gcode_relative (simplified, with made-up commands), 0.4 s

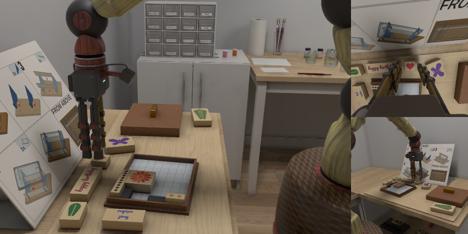R 640 72 865, 0 0 -100, 0 -100 0, 47. Camera 388 786 1216, 9 -93 -36, -99 -11 1

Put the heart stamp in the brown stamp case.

G91 G1 X0.9 Y-0.9 Z-3.4 A-0.3 B0.5 C0.0 S47.3
